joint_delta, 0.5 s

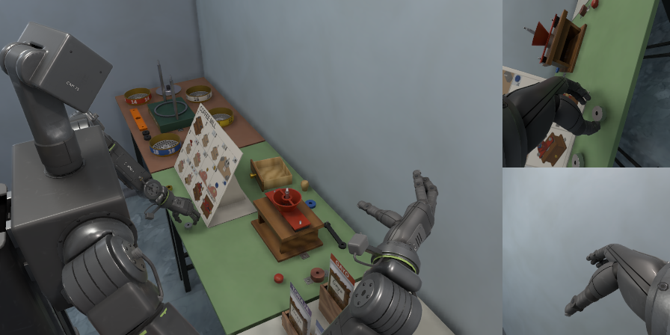R joints 25 38 19 109 98 -54 34, 523 -287 620, 26 96 -6, 89 -21 41, 81, tips 13 -10 103, 18 89 104, 3 90 105, -11 90 102, -24 88 86. L joints 3 75 -64 88 -68 -12 117, 332 454 41, 15 25 -96, -87 50 0, 41, tips 12 -13 104, 20 -66 105, 5 -66 105, -8 -34 55, -18 -33 50. Torso joints 864. Base. Camera 111 -697 1058, 31 76 -57, 91 -41 -5

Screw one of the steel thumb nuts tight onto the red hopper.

L490457518446443511538499t500500500i501500500m500500500r500500500l500500499 B500500500
